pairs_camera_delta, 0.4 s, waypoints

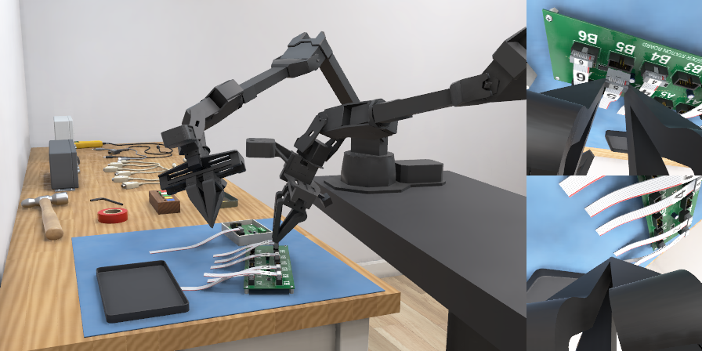R -90 75 964, 18 87 -46, 94 -30 -19, 0. L 21 98 964, -44 88 19, 1 21 -98, 16. Camera 331, 0 -98 -19

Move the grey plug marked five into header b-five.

R: position x=-1 y=+0 z=+0 rotation rx=+0.0 ry=+0.0 rz=+0.0 | L: position x=+1 y=+7 z=+0 rotation rx=+0.1 ry=-0.1 rz=+0.1 grip=-10
